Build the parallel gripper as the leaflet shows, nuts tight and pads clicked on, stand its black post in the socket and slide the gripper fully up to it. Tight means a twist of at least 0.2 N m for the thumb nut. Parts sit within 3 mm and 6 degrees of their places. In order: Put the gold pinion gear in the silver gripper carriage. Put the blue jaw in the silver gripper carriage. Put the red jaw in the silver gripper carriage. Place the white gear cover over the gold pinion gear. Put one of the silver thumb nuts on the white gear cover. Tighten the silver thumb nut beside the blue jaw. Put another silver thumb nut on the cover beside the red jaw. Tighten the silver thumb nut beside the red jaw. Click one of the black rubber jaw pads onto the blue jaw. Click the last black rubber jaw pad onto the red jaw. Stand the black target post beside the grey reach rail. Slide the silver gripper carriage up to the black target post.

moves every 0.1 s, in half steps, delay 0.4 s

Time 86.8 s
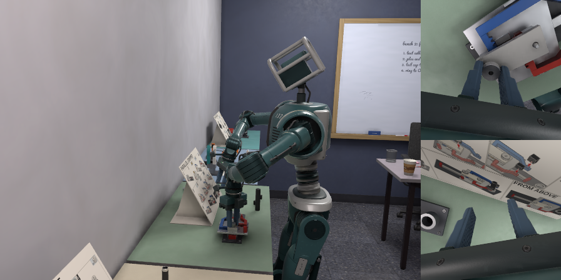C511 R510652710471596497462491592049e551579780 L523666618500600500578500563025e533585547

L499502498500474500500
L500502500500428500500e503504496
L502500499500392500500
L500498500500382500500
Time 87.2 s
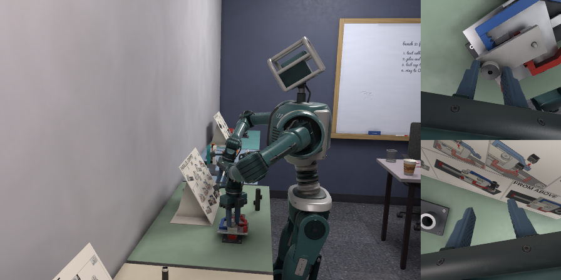C511 R510652710471596497462491592049e551579780 L523665618500600500578500563033e533585548

L500500500500382500500
L500502500500382500500
L500500500500380500500
L499500498500380500500
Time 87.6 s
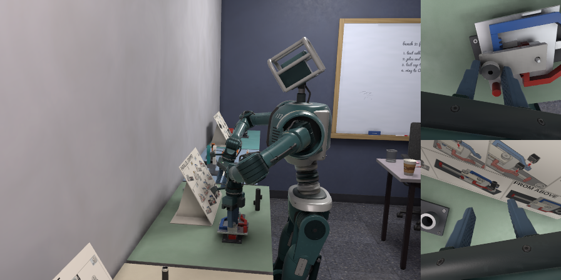C511 R510652710471596497462491592049e551579780 L523665618499600500543500590033e533586547

L500500500502380499500e510510497
L500500500502378499500
L498500501500380500500
L500500500499380498500
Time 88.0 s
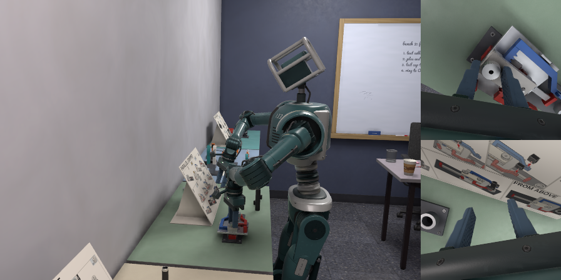C511 R510652710471596497462491592049e551579780 L523665618499600500459500591033e536590546

L500500500500382500500
L500500500500380500500
L500500500500380500500
L500500500500380500500e508512498
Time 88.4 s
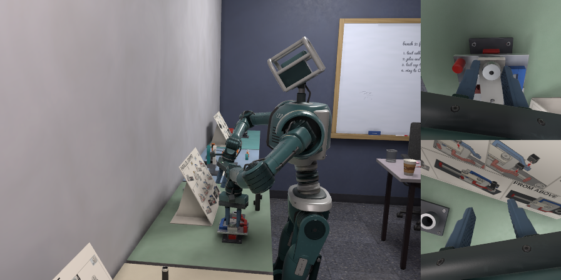C511 R510652710471596497462491592049e551579780 L523665618500600500401500516033e539594546

L500500500500382500500
L500500500500380500500
L500500500500378500500
L500500500500378500500
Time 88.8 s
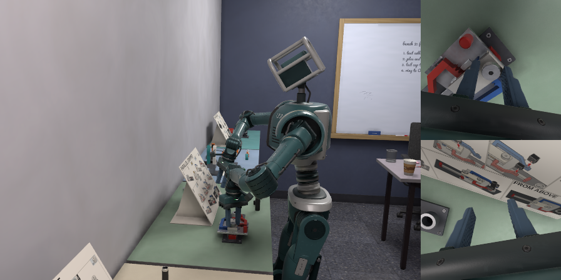C511 R510652710471596497462491592049e551579780 L523665618500600500418500443033e541597546

L500500500500380500500
L500500500500382500500e510514502
L500500500499380498500
L500500500502380499500
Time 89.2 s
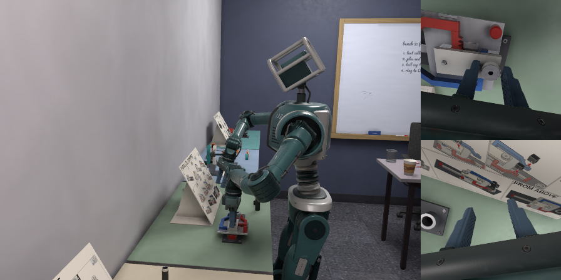C511 R510652710471596497462491592049e551579780 L523665618499600500501500400033e544602546

L500502500500406500467
L500500500500452500500
hold
hold
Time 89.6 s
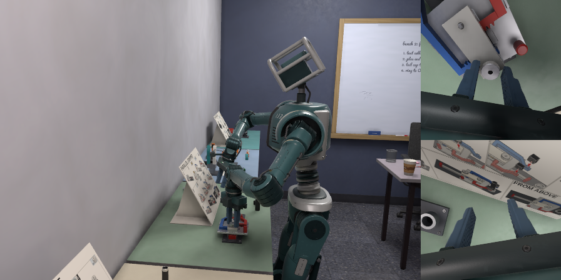C511 R510652710471596497462491592049e551579780 L523665618500600500570500428033e546604546

L502500499500526500500
L500500500500570500500
L502500499500604500500
L502500499500614500500e483478497
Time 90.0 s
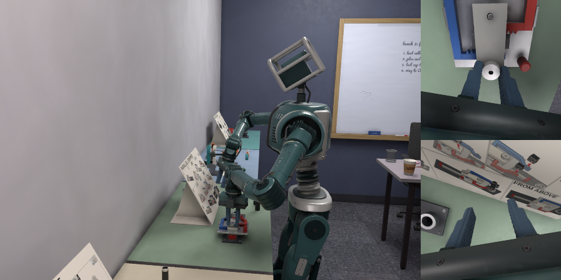C511 R510652710471596497462491592049e551579780 L523665618499600500593500464025e547607547

L502500499500614500500
L502500499500616500500
L502500499501616502500
L502500499501616502500
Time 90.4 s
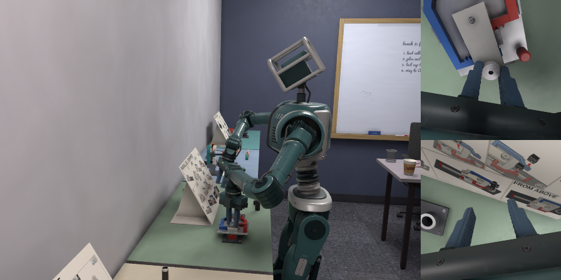C511 R510652710471596497462491592049e551579780 L523665618500600500570500428025e546605546

L502500499500614500500e487480500
L502500499500614500500
L502500499500616500500
L502500499500616500500
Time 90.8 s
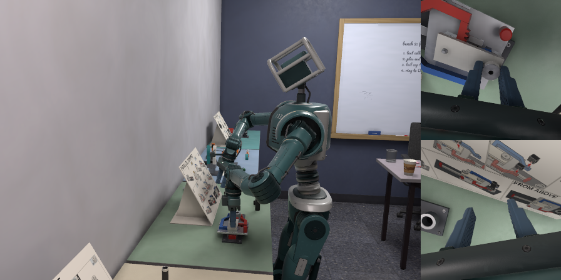C511 R510652710471596497462491592049e551579780 L523665618500600500494500400025e543601546

L502500499500616500500
L502500499500616500500e487480500
L502500499501616502500
L502500499501616502500
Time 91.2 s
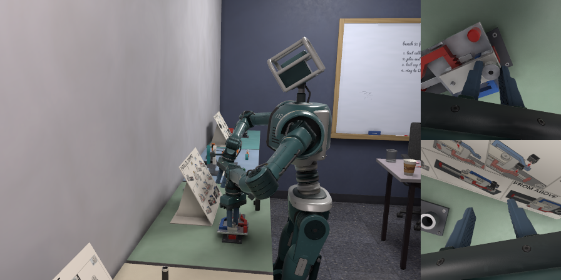C511 R510652710471596497462491592049e551579780 L523665618500600500422500438025e541597546

L502500499499614503500
L502500499498614501500
L502500499500614500500
L502498499500616500500e487478502
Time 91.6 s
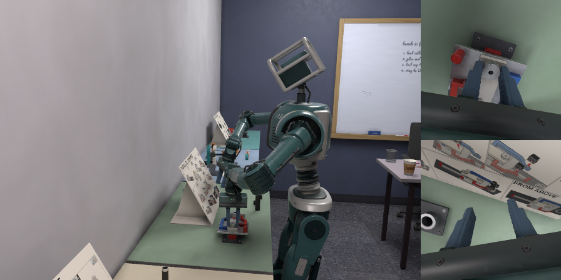C511 R510652710471596497462491592049e551579780 L523665618500600500404500527025e538593546

L502498499500618500500
L502498499500616500500
L500498500500616500500
L500500500501616502500
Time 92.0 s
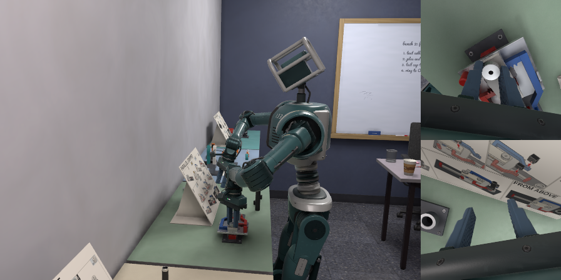C511 R510652710471596497462491592049e551579780 L523666618500600500455500589025e536590546

L500500500501602502500
L500500500500576500500
L499500503500548500500
L499498503500528500500
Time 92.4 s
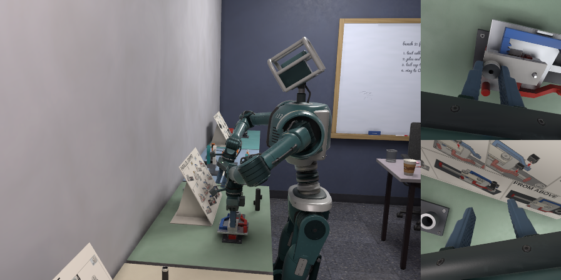C511 R510652710471596497462491592049e551579780 L523665618500600500526500597024e534587547

L501498502500514500500
hold
L501500502500504500500
hold
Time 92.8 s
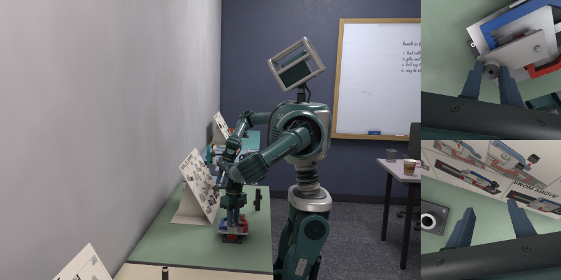C511 R510652710471596497462491592049e551579780 L523666617500600500575500566024e533585547

hold
L501500502500502500512
hold
hold
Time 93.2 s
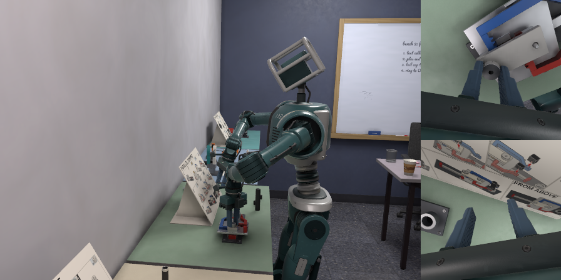C511 R510652710471596497462491592049e551579780 L523665617500600500577500564024e533585548

hold
hold
hold
hold
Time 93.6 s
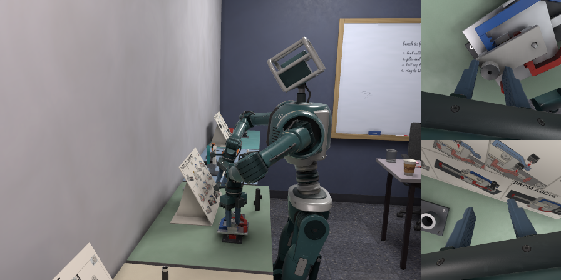C511 R510652710471596497462491592049e551579780 L523665618500600500578500563036e532585548

hold
L499500498
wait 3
R495492536 L500480500e497482495
R491484571499500503500 L497456499501500502500
R489478599499502503500 L486428503501500506500
R489476605503502501500 L472410502503500510500
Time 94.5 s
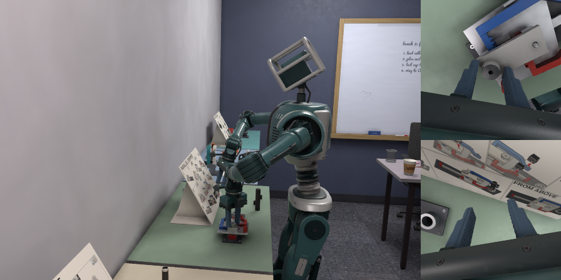C511 R510652710471596497462491592049e551579780 L523665618500600500578500563036e533585548

R486474612507502501500 L457398503503500516500
R486476612512502501500 L450398502503500519500
R488476615518504500500e554478518 L453396503503500521500
R489478614521504497500 L462396503503500521500
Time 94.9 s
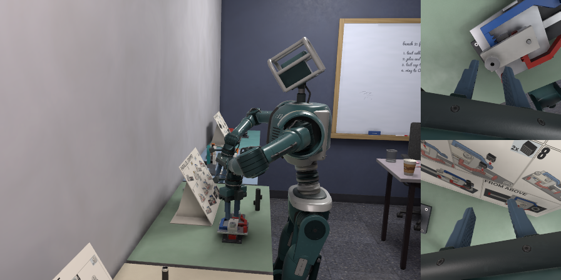C511 R508648729470595498462490592049e567574789 L520652618496600501578503563036e533578545

R487476613517504498500 L480394501
R488476615513502498500 L498392501499500498500
R485478614511502499500 L517392498497500486500
R477484612509502500500 L530394498497500479500e495446512
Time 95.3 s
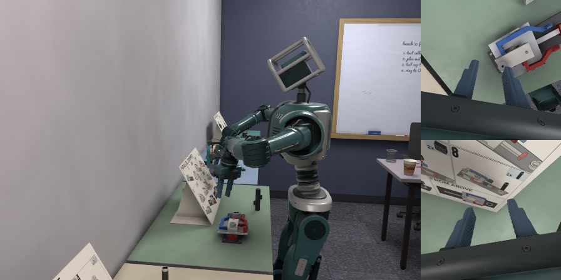C511 R506643750471595508464481591049e577571793 L511632618483598503577511563036e535572543

R458498601 L543398497496502478500
R437512585497500504500 L547402497495500480500
R419534544488498508500 L545416496495500485500
R410552502478498511500 L536432496497500488500
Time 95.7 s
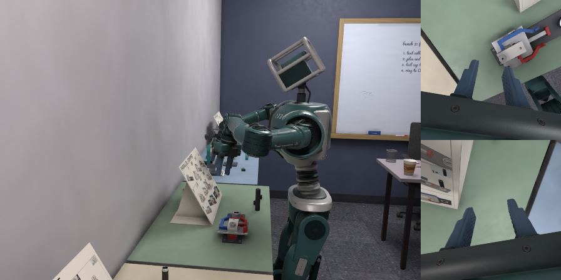C511 R503638777472595517465474590049e586569795 L513607618487599503577508563036e535560544

R407562470474496511500e420516477 L521462498
R411566455473496509500e416528470
R416568452475496508500e420538464
R423574453477496507500
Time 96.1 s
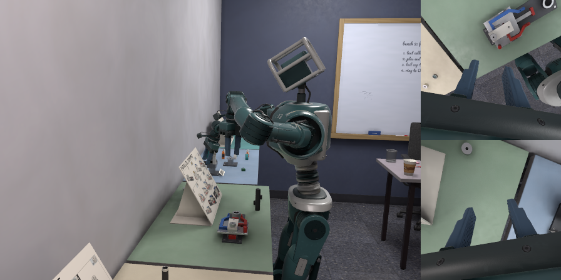C511 R490643788470595511465478591049e581570794 L521590618497600500578502563036e535554545

R442568464484498508500
R464560476489500505500
R482538486
hold
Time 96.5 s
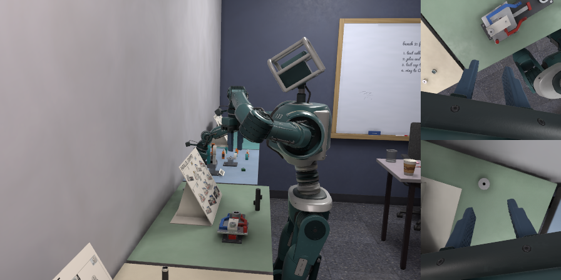C511 R472657779465593492463494593049e564576788 L523587618499600500578501563036e535552546

hold
hold
R492524497
R485548496
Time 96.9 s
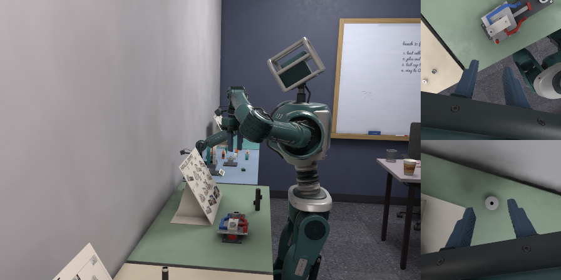C511 R465667774462591485463500593049e554585781 L523587618499600500578501563036e535552546

R488556495
R495546498
R500526500
hold
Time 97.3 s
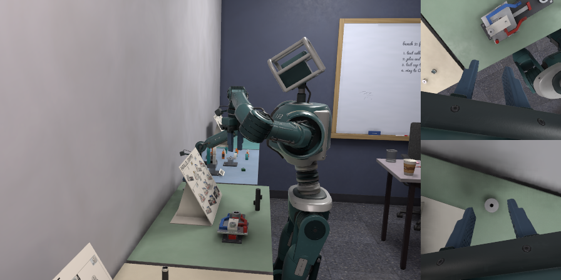C511 R464671774462591485463500593049e554586780 L523587618499600500578501563036e535552546

hold
R500500500500500500460
R500500500500500500460
R500500500500500500460
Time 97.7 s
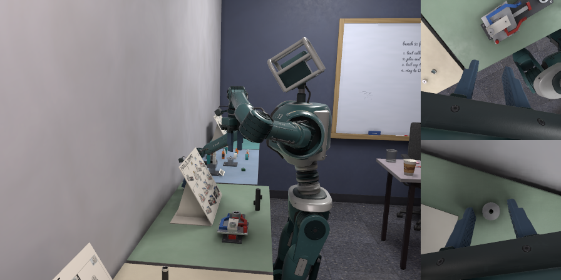C511 R463679773462591485463500593049e550592775 L523587618499600500578501563036e535552546

R500500500500498500461
hold
R500500500500500500500
hold
hold
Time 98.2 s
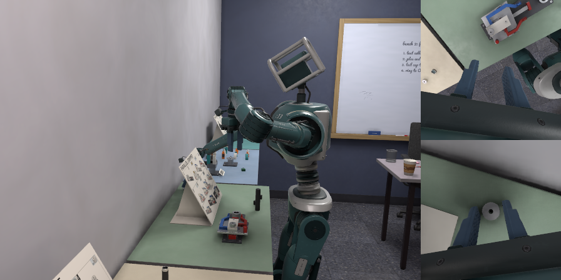C511 R463679773462591485463500593026e550592775 L523587618499600500578501563036e535552546

R500484500
R505466502
R528446517
R556434528
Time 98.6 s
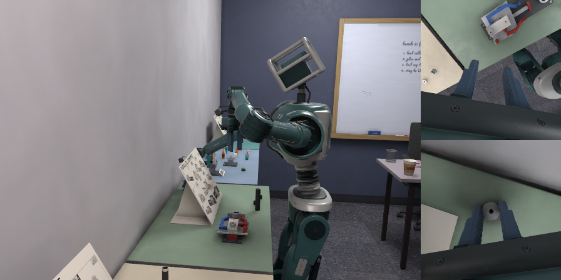C511 R463679773462591485463500593024e550592775 L523587618499600500578501563036e535552546

R580434532
R596442519497500499500
R598448492
R597448466
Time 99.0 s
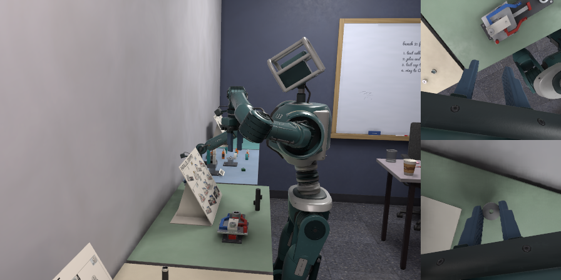C511 R467670776462591485463499593024e554588780 L523587618499600500578500563036e535552546

R581454451497500499500
R564464453
R534482470
R512494488
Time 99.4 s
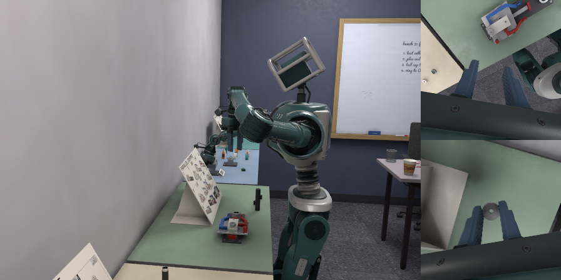C511 R486658778462591485463499593024e574578791 L523587618499600500578500563036e535552546

R501500497
hold
B499500500
B491502499
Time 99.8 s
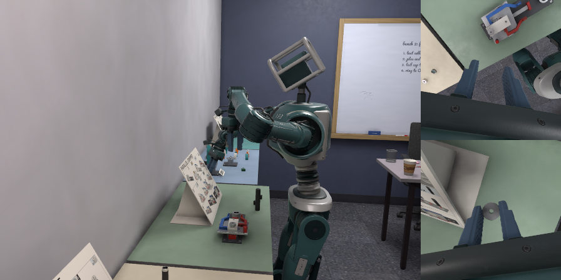C511 R497651771462591485463500593024e587573795 L523587618499600500578500563036e535552546

B477505497
L505498497500500500500 B462509496
B451511495
B445512494
B447512494
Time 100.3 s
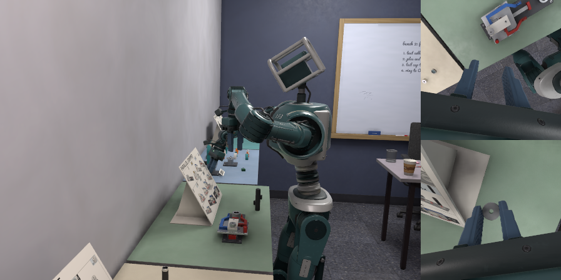C511 R499652770462591485463500593024e591573793 L524587617500600500578500563036e538552545

B455510495
B469507497
B485503499
hold
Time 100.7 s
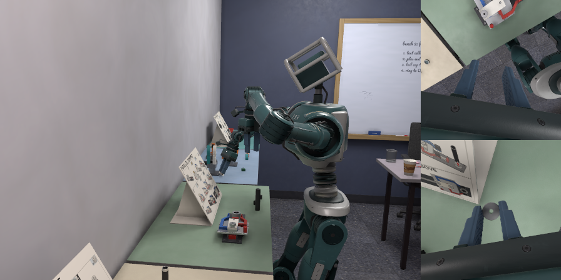C511 R518651766462591485464500593024e608573788 L542587612500600500579500562036e552552540

hold
hold
hold
hold
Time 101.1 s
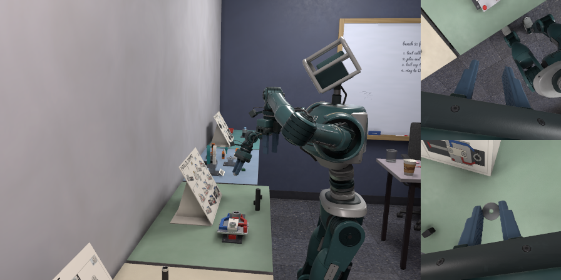C511 R533651761461591486465500594024e623573783 L556587607499600500579501561036e565552536

hold
hold
R498500465500496500500
R495500427500492500500
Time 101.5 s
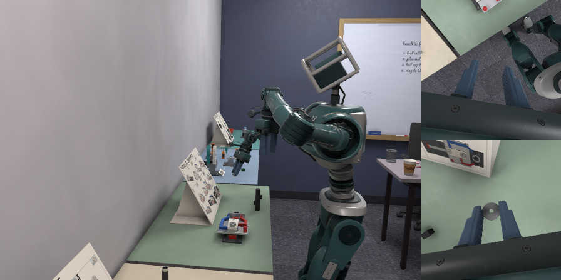C511 R532651762462591486465500594024e623573783 L555587608500600500579500561036e564552536

R494500401500488500500
R493500394500486500500
R494500392499486498500
R495500389499486498500
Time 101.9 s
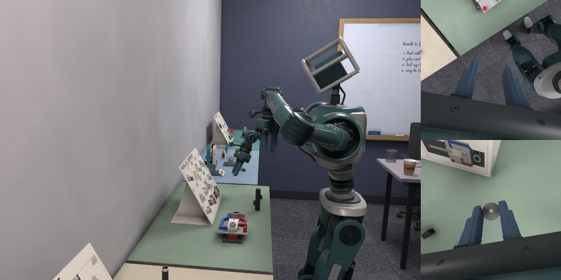C511 R532651759462591485464500593024e622574783 L555587608500600500579500561036e564552536

R494500392500486500500e438506482
R493500390500486500500
R493498390500486500500
R495500394500486500500
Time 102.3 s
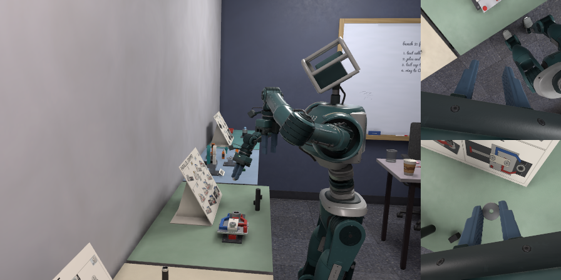C511 R531652738463591482456500590024e614576782 L555587608500600500579500561036e564552536

R494500392500486500500
R494500392500486500500e426516454
R493500390500486500500e424514446
R492500393500486500500e425512439
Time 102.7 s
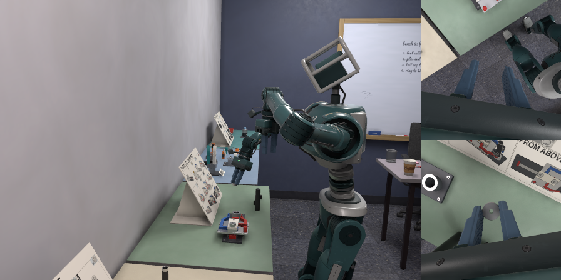C511 R529652711466591478446500584024e596579775 L555587608500600500579500561036e564552536

R493500394500488500500e430512434
R492500393500488500500
R492500393500486500500
R492502393498486501500
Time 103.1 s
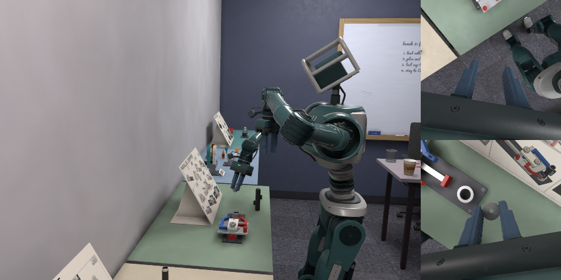C511 R528652688468591475438500578024e580583764 L555587608500600500579500561036e564552536

R492502393499486503500
R491504391501486502500e453508409
R492508393500486500500e460506408
R494516401500488500500
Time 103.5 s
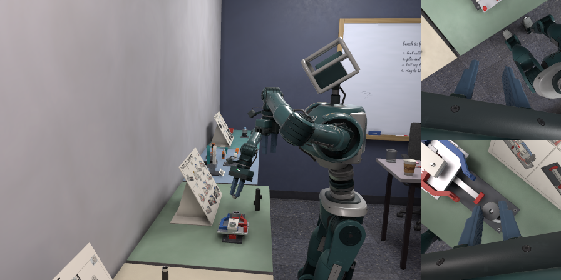C511 R526652668471592472432500573024e570585752 L555587608500600500579500561036e564552536

R496528424498490501500
R497536453499492503500
R497526479
hold
